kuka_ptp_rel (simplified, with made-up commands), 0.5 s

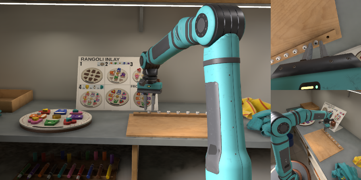R joints -43 6 104 0 69 32, 534 435 48, 0 0 -100, -18 98 0, 23. Camera -779 -64 404, 90 39 -19, 40 -92 2

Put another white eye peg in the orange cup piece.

PTP_REL {A1 -0.01, A2 0.22, A3 0.45, A4 -0.01, A5 -0.57, A6 0.00}
GRIP(19.2)
